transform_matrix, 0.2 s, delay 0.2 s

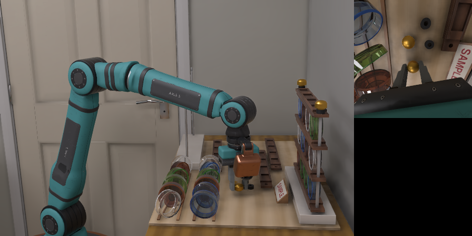R 783 -146 39, 0 0 -100, 88 48 0, 29. Camera 1047 -1423 560, -32 92 -23, 95 33 -3
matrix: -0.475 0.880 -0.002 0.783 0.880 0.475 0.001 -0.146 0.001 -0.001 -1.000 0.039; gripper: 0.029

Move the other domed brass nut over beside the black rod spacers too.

matrix: -0.475 0.880 -0.002 0.783 0.880 0.475 0.002 -0.143 0.003 -0.001 -1.000 0.038; gripper: 0.000
